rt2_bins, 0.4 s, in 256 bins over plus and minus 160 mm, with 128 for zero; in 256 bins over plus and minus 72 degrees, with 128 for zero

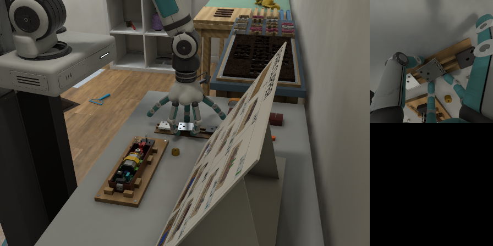R 452 86 822, 0 0 -100, 28 -96 0, 61, tips 0 -39 147, 110 -36 130, 23 31 147, -23 31 147, -113 -37 128. Base. Camera 770 -790 1364, -30 81 -50, 94 34 0

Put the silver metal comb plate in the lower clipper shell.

0 128 128 128 128 128 128 173 128 134 128 128 128 128 126 125 128 131 126 128 131 129 131 128 128 128
